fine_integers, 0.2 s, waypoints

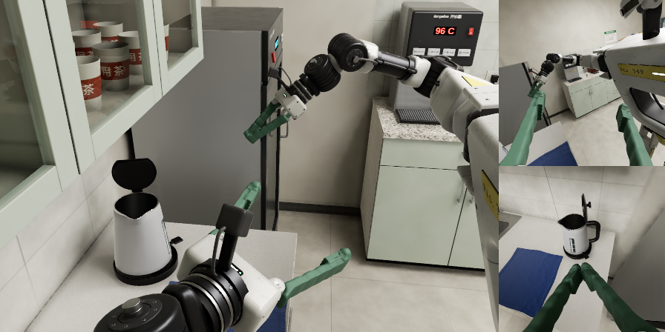R 562 -515 363, 72 25 -65, 40 -91 9, 0. L 411 105 511, -42 -91 -7, -84 41 -36, 124. Camera 391 569 831, 14 -88 -45, -99 -16 -1
56203,-51451,36338,-26970,-6305,-12777,0,41097,10548,51098,6651,-16441,11302,12400

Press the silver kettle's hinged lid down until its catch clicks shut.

66064,-51836,33307,-27049,-6151,-12873,7,41102,10584,51092,6642,-16430,11304,12400
